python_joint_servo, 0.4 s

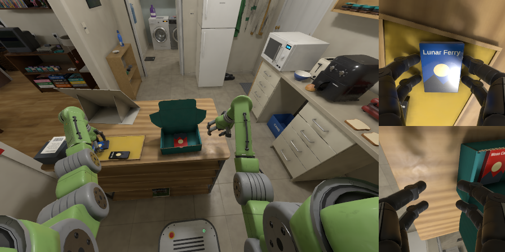R joints 9 -14 88 43 64 -131 -44, 557 -202 983, 24 24 -94, -1 97 24, 46, tips 19 -31 146, 18 31 147, -18 31 147, -18 -31 147. L joints 31 47 17 33 40 -119 -160, 597 502 882, 0 0 -100, 98 18 0, 63, tips 18 38 147, 18 -41 146, -18 -42 146, -18 42 146. Torso joints 704. Base. Head -6 48. Camera 112 -7 1549, 66 -7 -75, -10 -99 0
right.servo_j([0.154, -0.249, 1.532, 0.758, 1.119, -2.289, -0.766])
right.gripper.move(0.046)
right.move_thumb(0.019, -0.031, 0.146)
right.move_index(0.018, 0.031, 0.147)
right.move_middle(-0.018, 0.031, 0.147)
right.move_ring(-0.018, -0.031, 0.147)
left.servo_j([0.534, 0.826, 0.294, 0.569, 0.706, -2.080, -2.788])
left.gripper.move(0.063)
left.move_thumb(0.018, 0.038, 0.147)
left.move_index(0.018, -0.041, 0.146)
left.move_middle(-0.018, -0.042, 0.146)
left.move_ring(-0.018, 0.042, 0.146)
torso.move(0.704)
base.move(0.000, 0.000, 0.000)
head.move(-0.100, 0.841)

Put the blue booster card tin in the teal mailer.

right.servo_j([0.154, -0.248, 1.532, 0.757, 1.118, -2.289, -0.765])
right.move_index(0.018, 0.032, 0.147)
right.move_ring(-0.018, -0.031, 0.146)
left.servo_j([0.534, 0.824, 0.292, 0.570, 0.703, -2.076, -2.790])
left.gripper.move(0.048)
left.move_thumb(0.018, 0.029, 0.145)
left.move_index(0.018, -0.030, 0.145)
left.move_middle(-0.018, -0.030, 0.145)
left.move_ring(-0.018, 0.028, 0.145)
head.move(-0.102, 0.841)
